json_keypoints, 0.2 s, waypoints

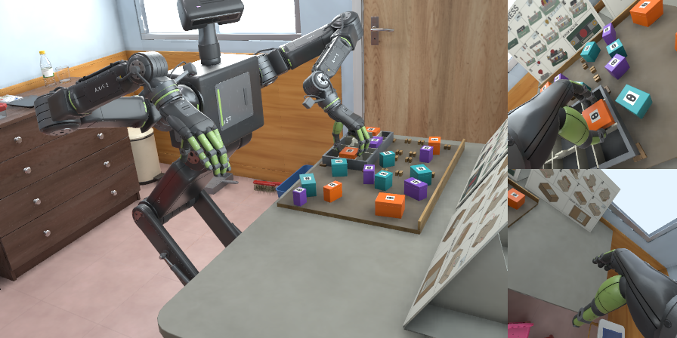R 377 -442 251, 0 0 -100, 100 0 0, 96, tips 15 -12 123, 21 106 124, 4 106 125, -13 107 122, -28 104 102. L 409 141 60, 2 0 -100, -99 -11 -2, 51, tips 16 -14 124, 24 -80 126, 7 -80 126, -10 -43 56, -22 -42 51. Camera 1075 -1122 658, -58 70 -41, 79 60 -10
{"right": {"points": [377.0, -442.3, 371.0, 318.9, -442.0, 251.0, 434.9, -441.9, 250.9], "thumb": [14.9, -12.0, 123.1], "index": [21.1, 105.6, 124.2], "middle": [3.9, 106.3, 125.3], "ring": [-12.5, 106.7, 121.6], "little": [-28.2, 104.4, 102.2]}, "left": {"points": [407.1, 141.3, 179.7, 373.8, 137.0, 59.2, 444.0, 144.9, 60.2], "thumb": [16.0, -14.3, 124.4], "index": [24.1, -79.8, 125.8], "middle": [6.6, -80.0, 125.7], "ring": [-10.3, -42.6, 56.0], "little": [-21.8, -41.5, 51.2]}}

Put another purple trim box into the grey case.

{"left": {"points": [406.9, 141.4, 192.0, 371.0, 136.8, 71.4, 446.6, 145.3, 72.5], "thumb": [15.0, -11.3, 124.4], "index": [24.0, -82.5, 125.7], "middle": [6.6, -82.7, 125.7], "ring": [-10.3, -41.6, 60.0], "little": [-21.8, -39.5, 56.2]}}
